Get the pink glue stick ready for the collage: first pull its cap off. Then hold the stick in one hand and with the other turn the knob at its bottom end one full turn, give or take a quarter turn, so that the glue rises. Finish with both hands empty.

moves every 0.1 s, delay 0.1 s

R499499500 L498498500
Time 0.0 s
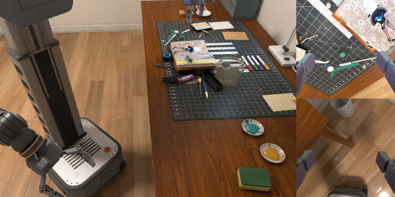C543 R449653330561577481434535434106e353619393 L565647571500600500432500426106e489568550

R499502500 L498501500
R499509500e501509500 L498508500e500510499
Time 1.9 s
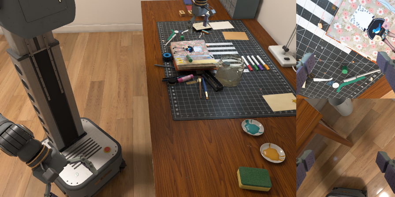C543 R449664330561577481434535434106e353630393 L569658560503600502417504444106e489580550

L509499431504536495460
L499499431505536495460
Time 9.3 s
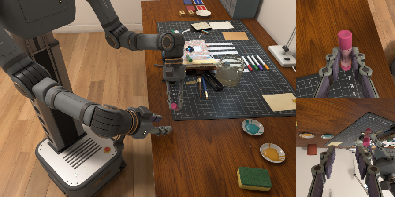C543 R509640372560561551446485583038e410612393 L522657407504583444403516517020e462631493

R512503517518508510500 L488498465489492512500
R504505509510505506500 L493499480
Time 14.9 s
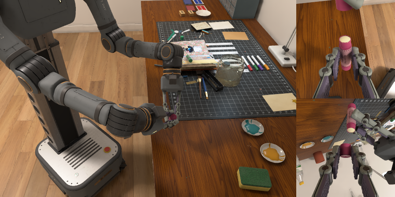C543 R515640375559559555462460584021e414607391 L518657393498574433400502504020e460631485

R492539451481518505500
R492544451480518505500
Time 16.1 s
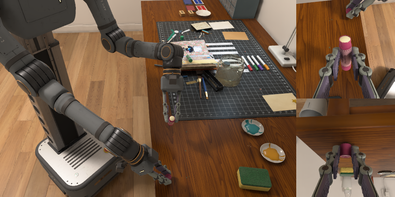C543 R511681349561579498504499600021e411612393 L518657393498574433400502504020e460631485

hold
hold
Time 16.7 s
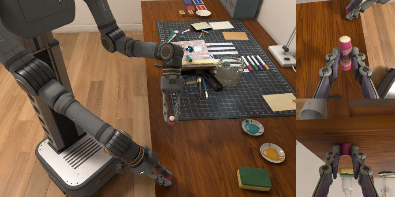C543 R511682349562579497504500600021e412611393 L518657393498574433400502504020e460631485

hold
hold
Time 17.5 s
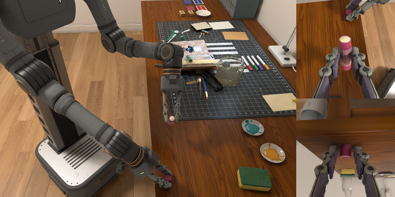C543 R511683349562579497504500600037e411611393 L518657393498574433400502504020e460631485

hold
R498494502500500501500 L500499501499497503500
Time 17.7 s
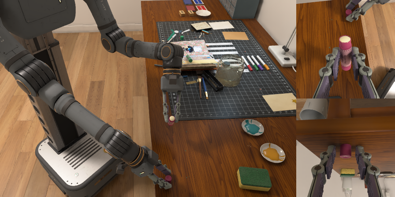C543 R511683349562579497505500600038e411611393 L518657393498574433400502504020e460631485

R498487502 L501499500499492507500
R497475505498494500500 L502499500498484516500
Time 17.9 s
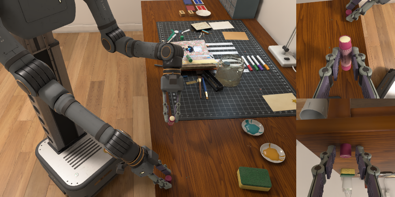C543 R511682349561579497505500600038e411611393 L518657393498574433400500503020e460631485

R497464507495485497500 L503498500497475524500
R497459512491473494500 L504498501496468532500
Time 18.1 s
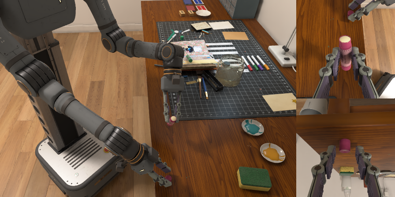C543 R511678349561579498502501600038e411613394 L519657393498573432401492494020e460631486

R496461516487463490500 L504498501495465536500
R495466520484457487500 L505499500495464538500
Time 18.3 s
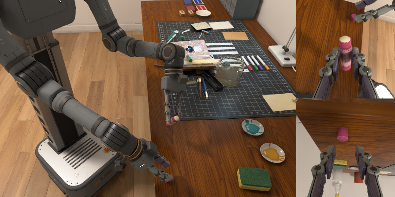C543 R511672351564577503487506599038e409615396 L519657393498571430406474477020e461631487

R495470522482455484500 L505499500495464540500
R495473525481455481500 L505499500496464541500
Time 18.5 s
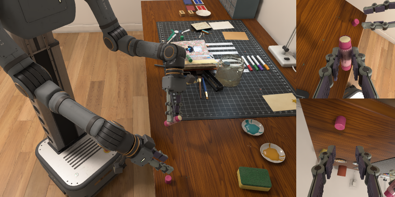C543 R510666354567573512465516592038e407616396 L520657393497569427421454460020e462630488

R495474526480456479500 L505498500496464541500
R494476528480458477500 L505498500496465542500
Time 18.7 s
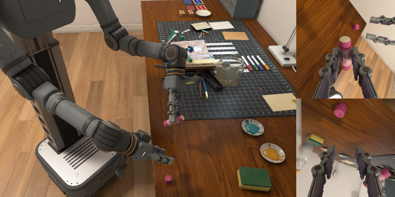C543 R510662358570568522446530579038e405618396 L521657393496566425443437447020e463630489

R494476529480459475500 L505498500496466542500
R494477530480461472500 L505499501496467543500
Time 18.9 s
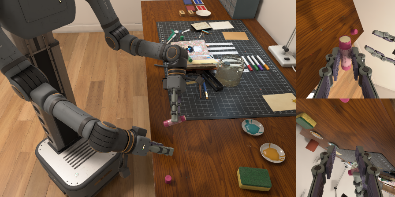C543 R509659362572563531435546560038e404619395 L522657393496564423470426440020e463630490

R495478530479462470500 L505498500497468543500
R498481530479465469500 L505499500497469544500
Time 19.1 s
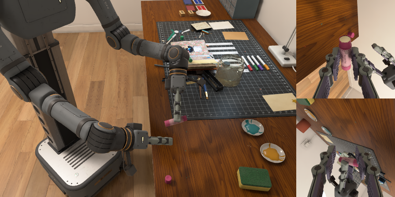C543 R508655367573556540432561539038e403619395 L523657393495561421499421439020e464630491

R501485529480468468500 L505498500497470543500
R505490525483473471500 L504499501498473538500
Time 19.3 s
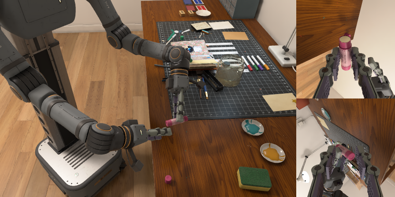C543 R508652372573548548438576518038e402620396 L524657393494559419529424442020e465630491

R507496519487479476500 L503499501498479531500
R506499512491487484500 L501499500499486520500
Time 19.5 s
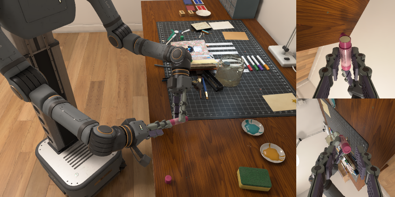C543 R509651376573541555450586502038e403619395 L525657393494557418553432449020e466629492

L500499500499493511500
hold
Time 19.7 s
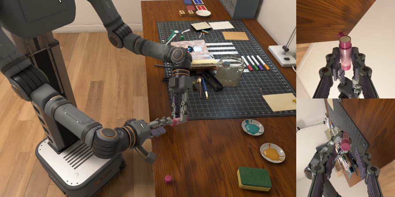C543 R510651378572538558458590494038e405617394 L526657393494555417564439454020e466629492

hold
hold
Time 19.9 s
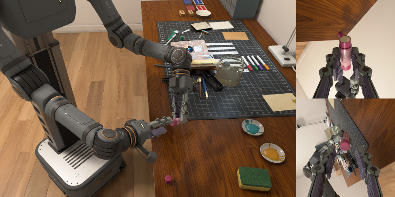C543 R510651378572537558459591493038e405617394 L525657393493555417566440455020e467629492

hold
R505502506501500501500
R511504512
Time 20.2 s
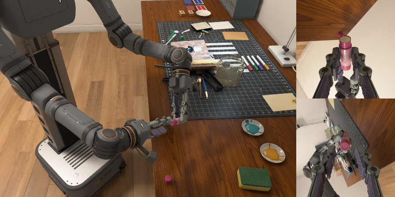C543 R510651378572537558459591493038e405617394 L525657393493555417566440455020e467629493

R515506515502501502500
R515506515
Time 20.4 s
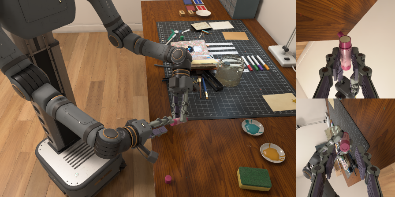C543 R512652379572537559459591493038e406616394 L525657393493555417566440455020e467629493

R509504510501502502500
hold
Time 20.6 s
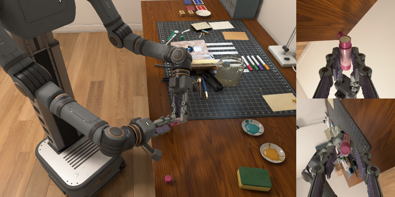C543 R515653382572537559458590494038e408615394 L526657393493555417566440455020e467629492

hold
R498499500500500500462
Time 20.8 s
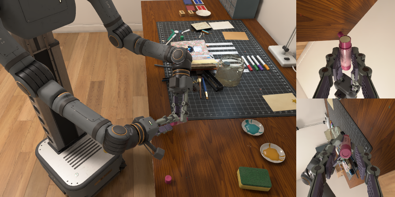C543 R516654383572538558457590495038e409614395 L526657393493555417566440455020e467629492

hold
hold
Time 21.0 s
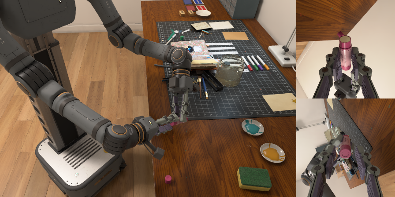C543 R516654383572538558457590495038e409614395 L525657393493555417566440455020e467629492

hold
hold
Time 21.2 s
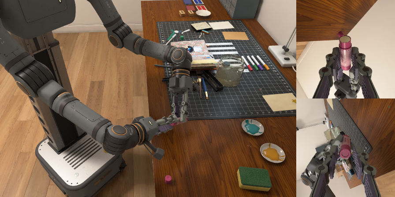C543 R516654383572538558457590495024e409614395 L525657393493555417566440455020e467629492

hold
hold
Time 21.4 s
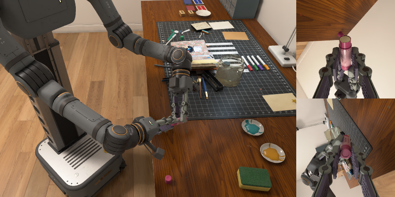C543 R516654383572538558457590495021e409614395 L525657393493555417566440455020e467629492

hold
R499498501508504506500
R499498501517509513500
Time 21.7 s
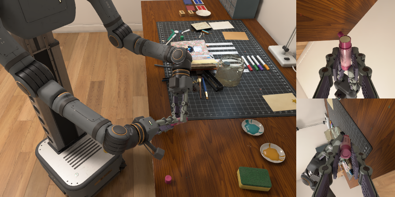C543 R516654383572538558457590495021e409614395 L525657393493555417566440455020e467629492

R499498501530516524500
R498498501540521532500
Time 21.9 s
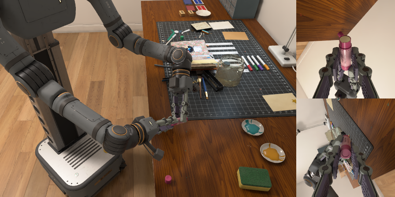C543 R516654383572538558452588502021e409614395 L525657393493555417566440455020e467629492

R498499500547525538500
R498499500550526540500
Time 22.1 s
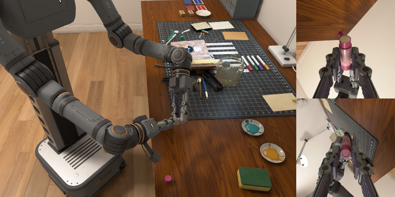C543 R516654383572537558441577525021e409614395 L526657393493555417566440455020e467629492

R498499500551526541500
R499499500551526541500
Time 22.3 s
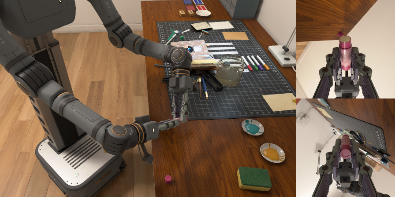C543 R516654383573537558432552552021e409615395 L526657393493555417566440455020e467629492

R499498501550526541500
R498498501550526542500
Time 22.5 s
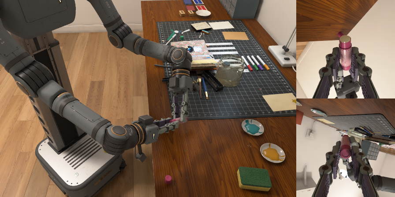C543 R516654383573537558433519572021e409615395 L526657393494555417566440455020e466629492

R498498501551526542500
R498498501551527541500
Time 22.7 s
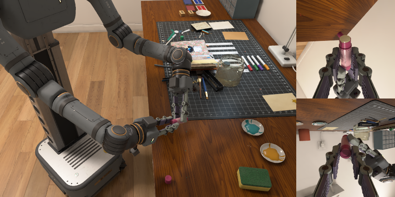C543 R516654383573537558444483581021e409615395 L526657393494555417567440455020e466629492

R499498500551527541500
R499498500551526541500
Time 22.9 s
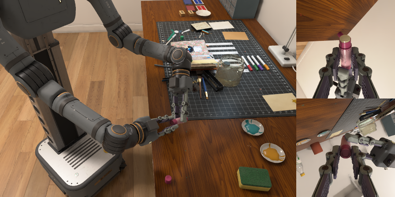C543 R516654383573538557464449578021e409615396 L526657393494555417567440455020e466629492

R499498500551526541500
R498499500551526541500
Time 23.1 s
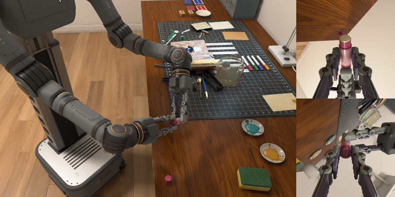C543 R516654383573538557490424564021e409615396 L526657393494555417566440455020e466629492

R498499500551527541500
R498499500551527541500
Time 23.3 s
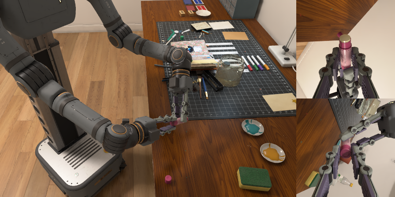C543 R516654383573538557516409539021e409615396 L526657393494555417566440455020e466629492

R498498500551527541500
R499498500551527541500
